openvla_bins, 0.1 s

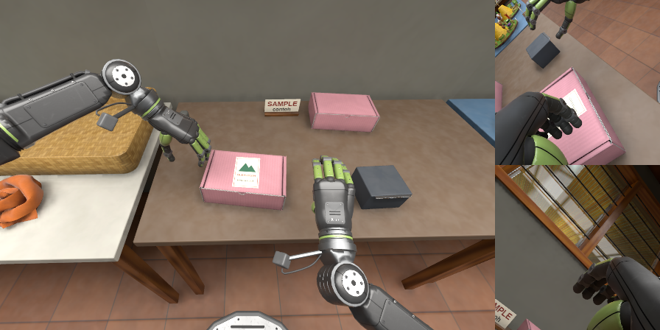R 163 30 515, 12 -39 91, -6 -92 -39, 63, tips 15 8 124, 21 85 125, 4 86 125, -13 86 122, -27 88 109. L -157 -15 565, -3 67 74, -99 -11 7, 63, tips 15 -8 124, 21 -86 125, 4 -86 125, -12 -86 121, -27 -88 109. Base. Head 0 49. Camera 591, 0 -66 -75

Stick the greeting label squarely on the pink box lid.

128 128 128 128 128 128 166 128 128 128 128 128 128 128 128 128 128 128 128 128 128 128 114 125 124 129 129 126 167 128 128 128 128 128 128 128 128 128 128 128 128 128 128 128 128 128 128 128 128
